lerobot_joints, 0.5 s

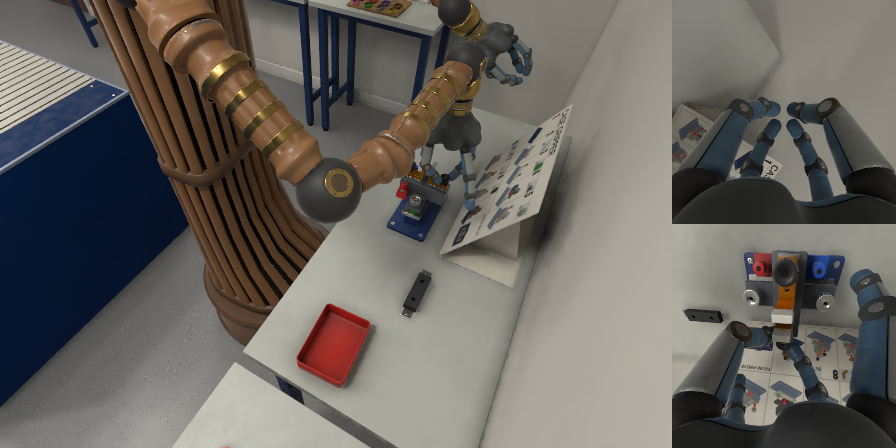R joints 19 56 -85 103 49 -106 34, 593 39 158, 10 -12 -99, 74 68 0, 18, tips 0 -19 178, 117 0 176, 1 19 178, -117 0 177. L joints 84 75 -115 127 9 -67 -27, 674 459 238, 75 27 -60, -11 95 29, 19, tips 0 19 179, 20 0 179, 0 -19 179, -19 0 179. Torso joints 504. Base. Camera 654 -721 845, -27 57 -78, 90 43 0
{"right_j1.pos": 19.4, "right_j2.pos": 55.5, "right_j3.pos": -85.1, "right_j4.pos": 102.9, "right_j5.pos": 49.2, "right_j6.pos": -106.4, "right_j7.pos": 34.1, "right_grip.pos": 9, "right_thumb_x.pos": 0.0, "right_thumb_y.pos": -19.3, "right_thumb_z.pos": 178.0, "right_index_x.pos": 117.3, "right_index_y.pos": 0.1, "right_index_z.pos": 176.0, "right_middle_x.pos": 1.0, "right_middle_y.pos": 18.6, "right_middle_z.pos": 178.4, "right_ring_x.pos": -116.8, "right_ring_y.pos": 0.1, "right_ring_z.pos": 176.7, "left_j1.pos": 83.7, "left_j2.pos": 74.8, "left_j3.pos": -114.6, "left_j4.pos": 127.0, "left_j5.pos": 9.1, "left_j6.pos": -67.5, "left_j7.pos": -27.0, "left_grip.pos": 10, "left_thumb_x.pos": 0.0, "left_thumb_y.pos": 19.5, "left_thumb_z.pos": 179.0, "left_index_x.pos": 20.1, "left_index_y.pos": -0.2, "left_index_z.pos": 179.2, "left_middle_x.pos": 0.0, "left_middle_y.pos": -19.4, "left_middle_z.pos": 179.0, "left_ring_x.pos": -19.3, "left_ring_y.pos": -0.2, "left_ring_z.pos": 179.3, "t1.pos": 503.9, "forward.pos": 0.0, "left.pos": 0.0, "turn_left.pos": 0.0}

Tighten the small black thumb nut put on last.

{"right_j1.pos": 22.3, "right_j2.pos": 60.5, "right_j3.pos": -89.8, "right_j4.pos": 103.8, "right_j5.pos": 55.9, "right_j6.pos": -98.7, "right_j7.pos": 19.8, "right_grip.pos": 12, "right_thumb_x.pos": 0.0, "right_thumb_y.pos": -22.1, "right_thumb_z.pos": 177.8, "right_index_x.pos": 118.9, "right_index_y.pos": 0.1, "right_index_z.pos": 175.3, "right_middle_x.pos": 1.0, "right_middle_y.pos": 20.9, "right_middle_z.pos": 178.5, "right_ring_x.pos": -117.9, "right_ring_y.pos": 0.1, "right_ring_z.pos": 175.9, "left_j1.pos": 83.7, "left_j2.pos": 74.8, "left_j3.pos": -114.6, "left_j4.pos": 127.0, "left_j5.pos": 9.0, "left_j6.pos": -67.5, "left_j7.pos": -27.0, "left_grip.pos": 10, "left_thumb_x.pos": 0.0, "left_thumb_y.pos": 20.3, "left_thumb_z.pos": 178.8, "left_index_x.pos": 19.9, "left_index_y.pos": 0.7, "left_index_z.pos": 179.2, "left_middle_x.pos": 0.1, "left_middle_y.pos": -19.8, "left_middle_z.pos": 179.2, "left_ring_x.pos": -19.4, "left_ring_y.pos": -0.2, "left_ring_z.pos": 179.2, "t1.pos": 504.1, "forward.pos": -0.1, "left.pos": 0.0, "turn_left.pos": 0.0}
